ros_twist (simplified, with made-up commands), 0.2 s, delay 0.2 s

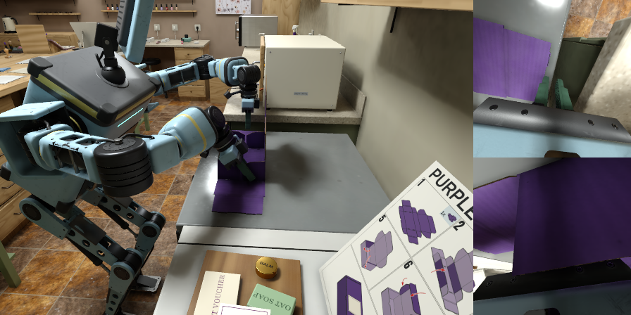R 594 -87 21, 58 4 -81, -6 100 0, 2. L 531 299 26, 0 0 -100, -9 100 0, 14. Base. Camera 683 -836 491, -15 87 -48, 98 17 0

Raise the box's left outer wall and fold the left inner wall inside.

right_twist: {linear: {x: 0.000, y: 0.000, z: 0.000}, angular: {x: 0.00, y: 0.00, z: 0.00}}
right_gripper: {position: 0.000}
left_twist: {linear: {x: 0.005, y: -0.023, z: 0.009}, angular: {x: -0.03, y: 0.00, z: 0.00}}
left_gripper: {position: 0.014}
cmd_vel: {linear: {x: 0.000, y: 0.000}, angular: {z: 0.00}}
